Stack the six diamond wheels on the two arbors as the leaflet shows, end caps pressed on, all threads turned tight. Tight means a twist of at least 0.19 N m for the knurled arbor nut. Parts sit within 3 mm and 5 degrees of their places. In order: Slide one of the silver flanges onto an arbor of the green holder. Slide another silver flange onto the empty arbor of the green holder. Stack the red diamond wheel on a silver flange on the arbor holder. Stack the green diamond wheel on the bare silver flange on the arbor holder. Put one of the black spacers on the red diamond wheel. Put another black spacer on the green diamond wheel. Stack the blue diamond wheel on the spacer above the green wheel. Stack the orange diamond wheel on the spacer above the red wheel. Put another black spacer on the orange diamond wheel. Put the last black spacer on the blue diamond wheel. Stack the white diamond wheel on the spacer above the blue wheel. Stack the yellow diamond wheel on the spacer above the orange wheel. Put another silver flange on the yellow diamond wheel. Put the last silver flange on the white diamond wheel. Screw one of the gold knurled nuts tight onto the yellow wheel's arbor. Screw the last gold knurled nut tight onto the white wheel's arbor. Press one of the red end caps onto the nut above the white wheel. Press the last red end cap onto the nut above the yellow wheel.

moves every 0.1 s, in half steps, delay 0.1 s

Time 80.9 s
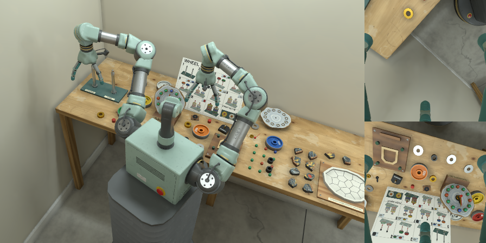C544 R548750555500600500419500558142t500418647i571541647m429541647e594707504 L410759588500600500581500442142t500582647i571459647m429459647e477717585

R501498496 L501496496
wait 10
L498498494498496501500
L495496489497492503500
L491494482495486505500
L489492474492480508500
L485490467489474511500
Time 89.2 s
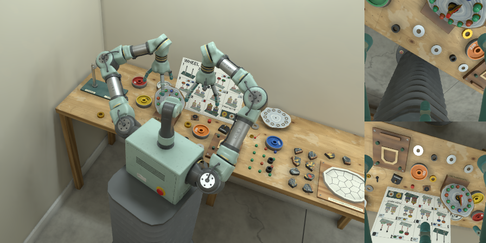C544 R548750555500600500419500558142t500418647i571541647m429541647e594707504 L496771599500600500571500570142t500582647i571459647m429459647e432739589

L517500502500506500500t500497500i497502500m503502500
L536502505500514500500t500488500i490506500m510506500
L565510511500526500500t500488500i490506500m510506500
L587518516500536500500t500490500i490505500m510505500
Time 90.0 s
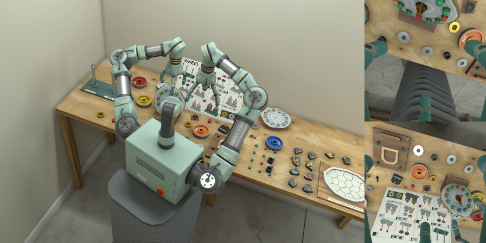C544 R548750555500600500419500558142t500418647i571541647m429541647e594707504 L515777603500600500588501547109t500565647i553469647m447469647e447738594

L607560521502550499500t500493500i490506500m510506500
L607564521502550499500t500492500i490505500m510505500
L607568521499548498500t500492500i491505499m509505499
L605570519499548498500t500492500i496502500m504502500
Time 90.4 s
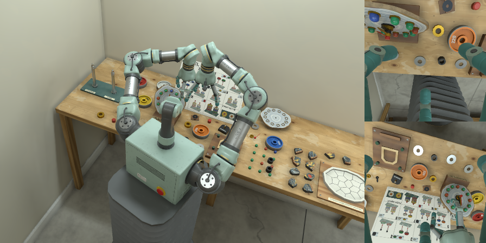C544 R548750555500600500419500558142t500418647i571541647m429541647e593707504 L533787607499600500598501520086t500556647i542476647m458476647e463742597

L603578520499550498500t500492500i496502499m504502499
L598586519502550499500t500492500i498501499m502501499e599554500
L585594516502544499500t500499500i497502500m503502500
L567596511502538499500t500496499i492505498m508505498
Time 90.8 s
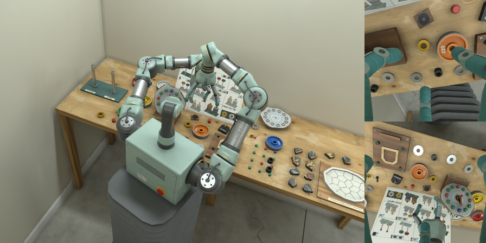C544 R548750555500600500419500558142t500418647i571541647m429541647e593707504 L550800611499600499600501493073t500547647i538478646m462478646e479748598

L545584506501528498500t500499500i499501500m501501500
L525568501501520498500t500494499i496502499m504502499
L512544499t500498499i504498500m496498500
L503526497t500497500i499500500m501500500
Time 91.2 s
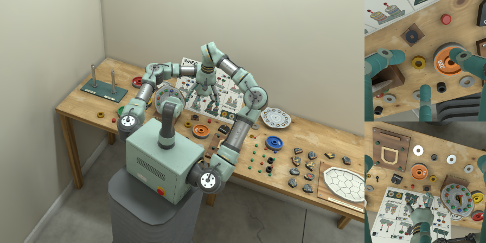C544 R548750555500600500419500558142t500418647i571541647m429541647e593707504 L557814613500600500597500477065t500544646i534481645m466481645e488757597

L501510498t500500499i503498500m496498500
hold
hold
hold
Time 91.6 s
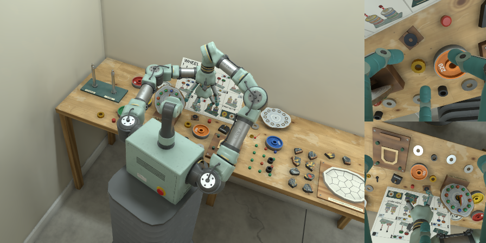C544 R548750555500600500419500558142t500418647i571541647m429541647e593707504 L557817613500600500597500476069t500543645i536479645m463479645e488759598

B500500499
B502499493
B506498481
B511497467
B515496454
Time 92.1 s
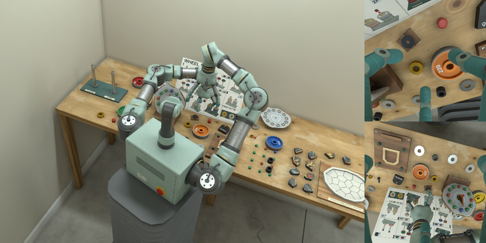C544 R550749554500600500420500560142t500418647i571541647m429541647e595707502 L561817612501600500596499474069t500543645i536479645m463479645e492759599

B518495444
B520494435
B522493428
B524492424
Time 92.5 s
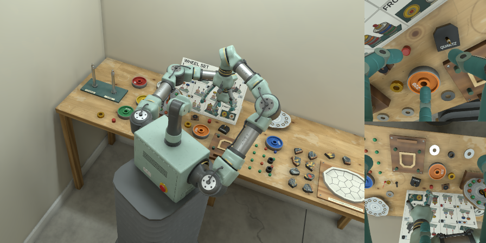C544 R571750551500600500431500572142t500418647i571541647m429541647e606708492 L590817606500600500591500459069t500543645i536479645m463479645e520759603

B524492424
B523492426
B522493430
B520494436
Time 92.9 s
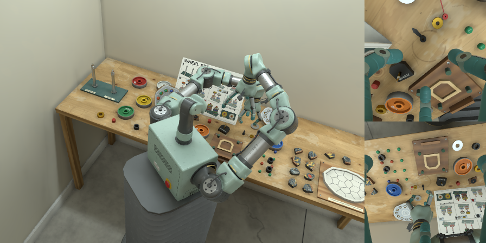C544 R596750540500600500448500586142t500418647i571541647m429541647e617707475 L627817589500600500580500439069t500543645i536479645m463479645e558759603

B517495445
B513496457
B509497470
B505498484
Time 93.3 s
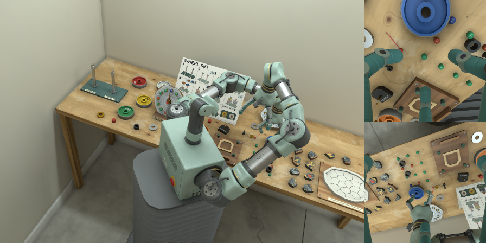C544 R613750529500600500463500593142t500418647i571541647m429541647e622707461 L652817572500600500568500427069t500543645i536479645m463479645e585759597

hold
hold
hold
hold
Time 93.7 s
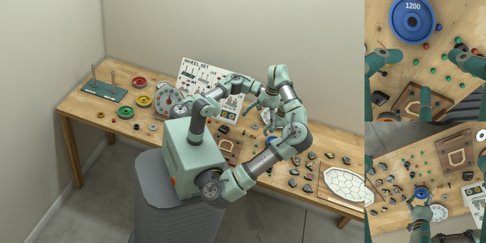C544 R615750526500600500466500594142t500418647i571541647m429541647e623707458 L655817568500600500566500425069t500543645i536479645m463479645e590759596

hold
hold
hold
hold
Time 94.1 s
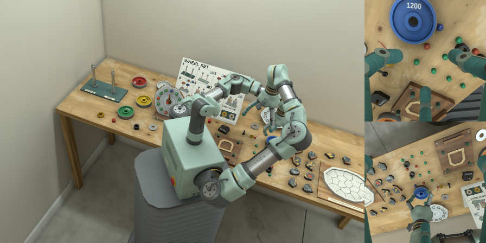C544 R615750526500600500466500594142t500418647i571541647m429541647e623707459 L656817569500600500566500425069t500543645i536479645m463479645e590759595

hold
L493504515500496500500
L490512533500492500500
L484524562500486500500
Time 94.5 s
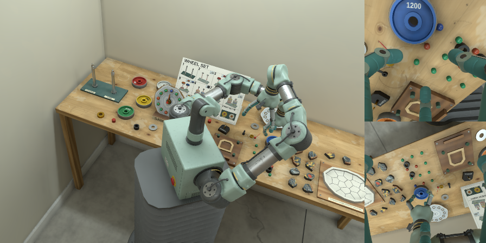C544 R615750526500600500466500594142t500418647i571541647m429541647e623707459 L655817569500600500566500425069t500543645i536479645m463479645e590759596

L479532584500480500500
L473540603500476500500
L470546613500474500500
L470552616500474500500
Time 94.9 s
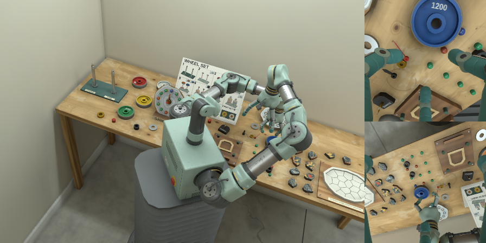C544 R615750526500600500466500594142t500418647i571541647m429541647e623707459 L652823584500600500575500433069t500543645i536479645m463479645e583763603

L470556613502474501500
L473558600502476501500
L476558584503478500500
L484552560501484498500
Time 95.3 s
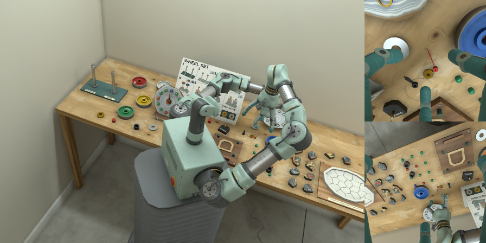C544 R615750526500600500466500594142t500418647i571541647m429541647e623707458 L648833602500600500583500445069t500543645i536479645m463479645e577769608

L489542535501490498500
R498498496 L494528516
L496514505
L497506500
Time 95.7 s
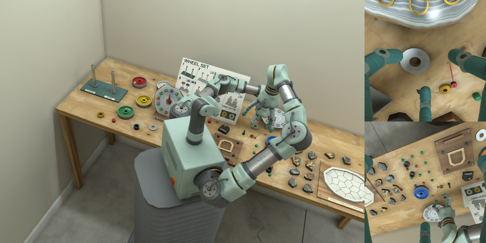C544 R615750526500600500466500594142t500418647i571541647m429541647e623707458 L646839608500600500586500450069t500543645i536479645m463479645e576772609

hold
hold
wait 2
L500500497
L500506497
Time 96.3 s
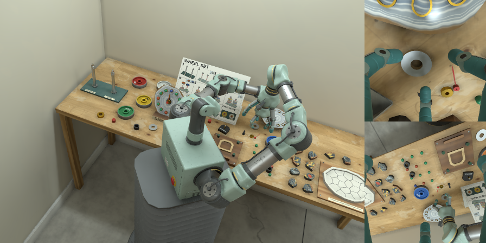C544 R615750526500600500466500594142t500418647i571541647m429541647e623707458 L646841609500600500586500450069t500543645i536479645m463479645e576773609

L503510497
L501512498
L501510498
L501512498
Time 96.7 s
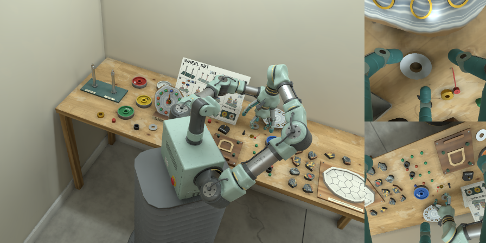C544 R615750526500600500466500594142t500418647i571541647m429541647e623707458 L647842609500600500586500450069t500543645i536479645m463479645e576774608

L500512497
L498512496
L498512496
L498510496t500496495i495503493m505503493
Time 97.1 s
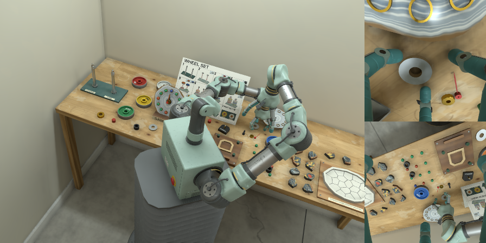C544 R615750526500600500466500594142t500418647i571541647m429541647e623707458 L647845609500600500586500450069t500543645i536479645m463479645e577775608

L500512497t500491492i490506488m511506488
L500514497t500488489i490506489m511506489
L500512497t500489491i491505493m510505493
L497510497t500493495i503497503m498498503
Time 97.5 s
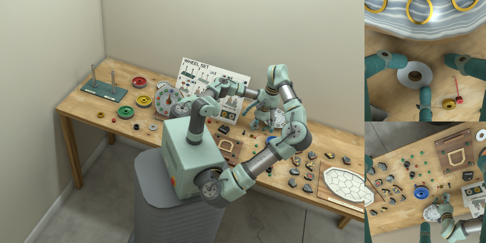C544 R615750526500600500466500594142t500418647i571541647m429541647e623707458 L647847609500600500586500450052t500534638i530484636m470484636e577776607

L497508497
Lt500498500i502497504
L496504499t500498501i499499500m500499500
L496504499t500507505i495502498m504502498
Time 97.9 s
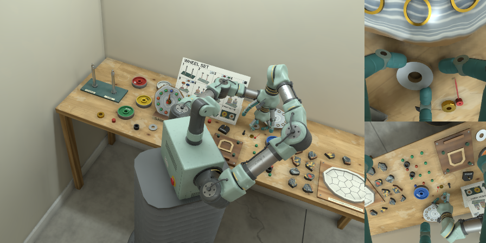C544 R615750526500600500466500594142t500418647i571541647m429541647e623707458 L647848609500600500586500450049t500527633i531483637m469483637e577777607

Lt500505504i492504497m507503497
Lt500502502i490505497m510504497
hold
hold
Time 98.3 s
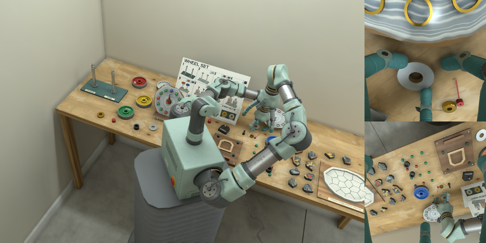C544 R615750526500600500466500594142t500418647i571541647m429541647e623707459 L647848609500600500586500450049t500531636i530485636m470484636e577777607

hold
L496488499
L494472498
L494448495500504500500
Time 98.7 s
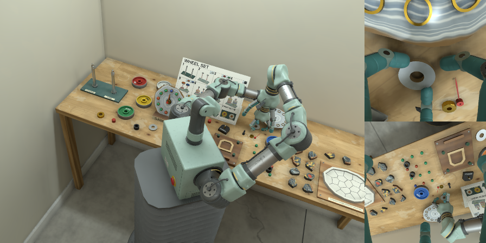C544 R615750526500600500466500594142t500418647i571541647m429541647e623707458 L647848609500600500586500450048t500530636i530487636m470485636e577777607

L490430487500512500500
L480428468500524500500
L479448469500522500500
hold
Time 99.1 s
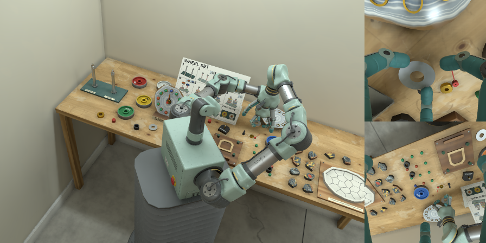C544 R615750526500600500466500594142t500418647i571541647m429541647e623707458 L645838606500600500582500443048t500530636i530487636m470485636e575772609

L492488491
hold
hold
hold
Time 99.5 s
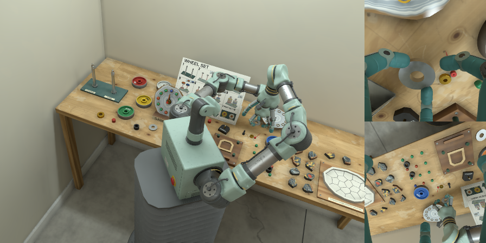C544 R615750526500600500466500594142t500418647i571541647m429541647e623707458 L644836605500600500580500440048t500530636i530487636m470485636e574770610

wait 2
L490488487500508500500
L484480473500516500500
L469476453502528501500
L456476434502538501500
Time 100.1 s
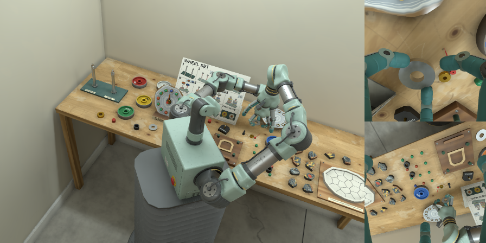C544 R615750526500600500466500594142t500418647i571541647m429541647e623707458 L643835604500600500578500437048t500530636i530487636m470485636e573769611

L449470423500546500500
L446464421500548500500
L448454422500550500500
L450446426500548500500
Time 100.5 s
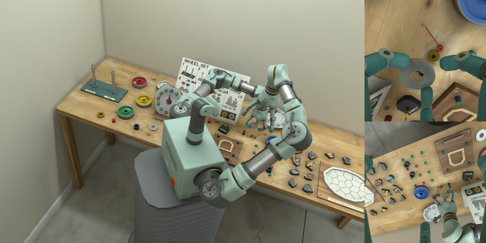C544 R615750526500600500466500594142t500418647i571541647m429541647e623707458 L636831593500600500561500421048t500530636i530487636m470485636e569766613

L451440428500550500500
L453436429499548502500
L453432429499550502500
L451430430499548502500
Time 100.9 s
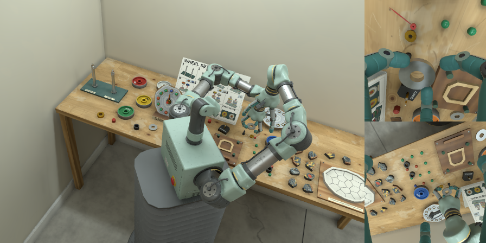C544 R615750526500600500466500594142t500418647i571541647m429541647e623707458 L628822581501600500537500407048t500530636i530487636m470485636e566760614

L453430432500550500500
L454430430500548500500
L454430430500550500500
L454430430500548503500
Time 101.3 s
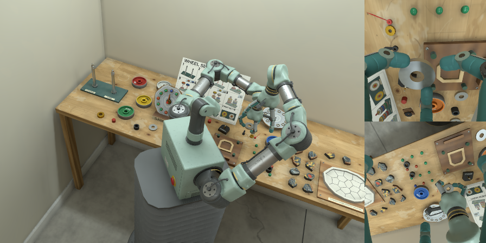C544 R615750526500600500466500594142t500418647i571541647m429541647e623707458 L620810569501600500507500400048t500530636i530487636m470485636e566751613

L455434433500546503500
L458438438500542500500
L466450450500536500500
L474460462500528500500
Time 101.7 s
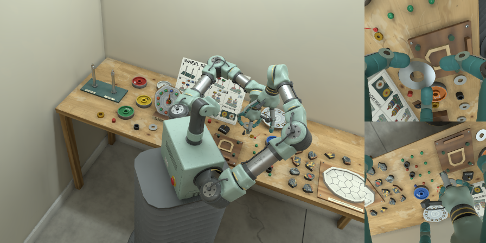C544 R615750526500600500466500594142t500418647i571541647m429541647e623707458 L614801560500600500484500401048t500530636i530487636m470485636e567746611

L484474476
L490484484499510502500
L495492490
L497494495500502500500
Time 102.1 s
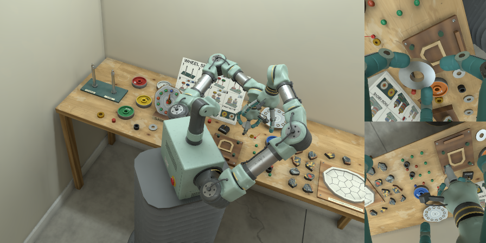C544 R615750526500600500466500594142t500418647i571541647m429541647e623707459 L611796555500600500472500404048t500530636i530487636m470485636e568742610

L498496496
hold
hold
hold
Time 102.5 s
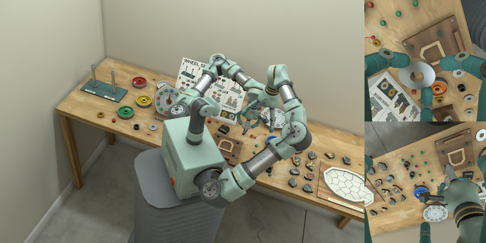C544 R615750526500600500466500594142t500418647i571541647m429541647e623707459 L611796555500600500471500404048t500530636i530487636m470485636e568742610

B494505505
B483514514
B472523524
B466527529
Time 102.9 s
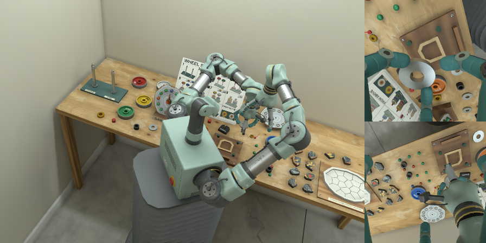C544 R611750529499600500464499593142t500418647i571541647m429541647e620707461 L605796557499600501473500404048t500530636i530487636m470485636e562742612

B466527528
B474521521
B487510511
B492507508
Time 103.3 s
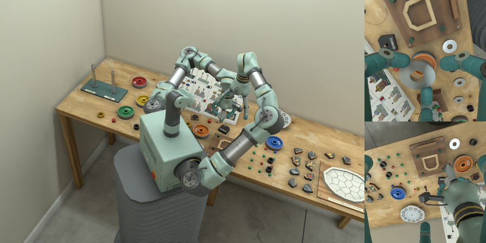C544 R585749542501600499457501590142t500418647i571541647m429541647e605707474 L579795570502600499481500402048t500530636i530487636m470485636e535742619

B486514514
B476525523
B469531529
B469531528
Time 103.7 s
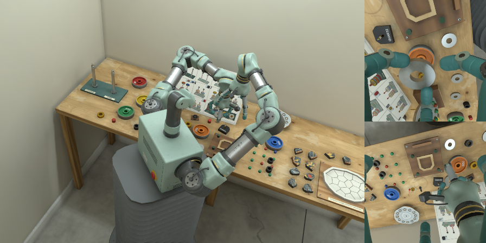C544 R577750549499600500452499588142t500418647i571541647m429541647e592707484 L568796576499600501486500401048t500530636i530487636m470485636e513742625

B477523521
B489511511
B497504512
B498504525
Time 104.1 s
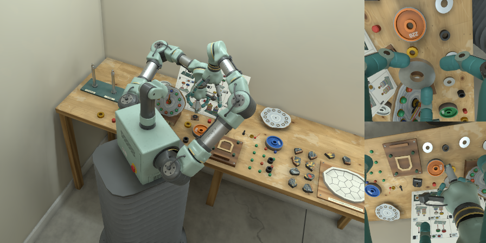C544 R558749557502600499447501585142t500418647i571541647m429541647e584707490 L548795583502600500491500400048t500530636i530487636m470485636e500742627

B495507543
B491511556
B489514559
B490514552
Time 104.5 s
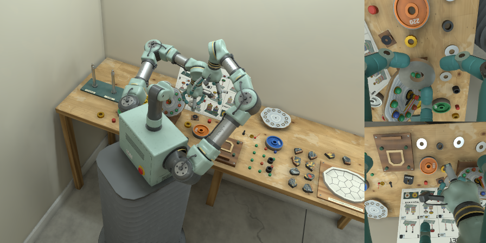C544 R551750566499600500437500578142t500418647i571541647m429541647e581707502 L537796591500600500504500400048t500530636i530487636m470485636e481742629

B493510538
B497504519
B499502512
B498504522
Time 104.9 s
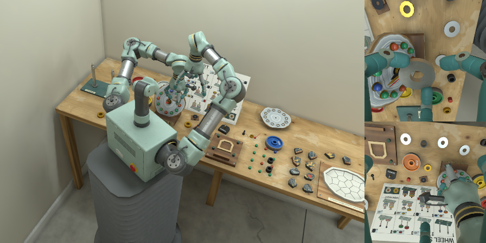C544 R537749573501600500430501571142t500418647i571541647m429541647e574707514 L521795597501600500514500401048t500530636i530487636m470485636e461742629

B496510541
B494514555
B493516559
B493515553
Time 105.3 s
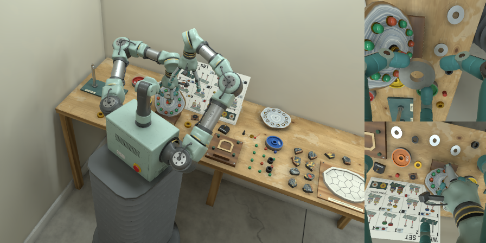C544 R524750581500600500421500562142t500418647i571541647m429541647e568707526 L505796603500600500526500403048t500530636i530487636m470485636e443742627

B495511540
B498505521
hold
hold
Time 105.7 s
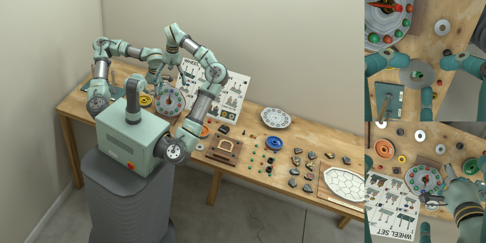C544 R510749587501600500416501554142t500418647i571541647m429541647e559707538 L489795606501600500536500407048t500530636i530487636m470485636e423742624

hold
hold
hold
hold
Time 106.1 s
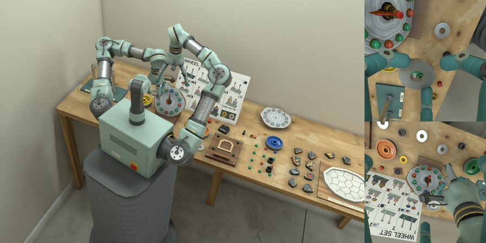C544 R511750586500600500416500554142t500418647i571541647m429541647e559707538 L491796606500600500535500406048t500530636i530487636m470485636e423742624

hold
hold
hold
hold
